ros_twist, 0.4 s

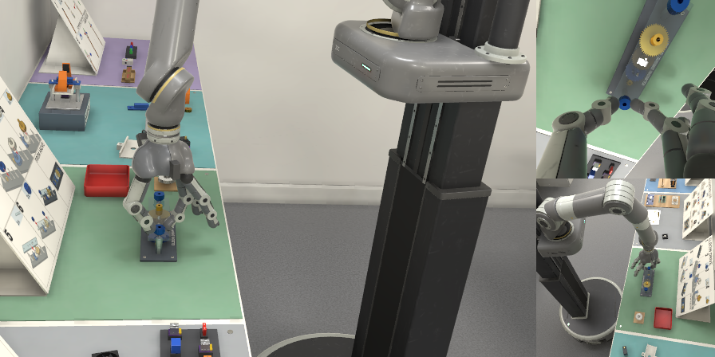R 506 -5 838, 0 0 -100, -98 -20 0, 16, tips 0 -22 175, 30 94 176, 0 17 178, -30 100 174. Camera 749 1143 1502, -33 -84 -43, -94 33 10

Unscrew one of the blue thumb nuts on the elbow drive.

twist: {linear: {x: 0.002, y: -0.001, z: 0.005}, angular: {x: -0.01, y: 0.02, z: 1.16}}
gripper: {position: 0.000}
thumb: {thumb_x: 0.000, thumb_y: 0.000, thumb_z: 0.000}
index: {index_x: 0.000, index_y: 0.000, index_z: 0.000}
middle: {middle_x: 0.000, middle_y: 0.003, middle_z: 0.001}
ring: {ring_x: 0.000, ring_y: -0.010, ring_z: 0.003}
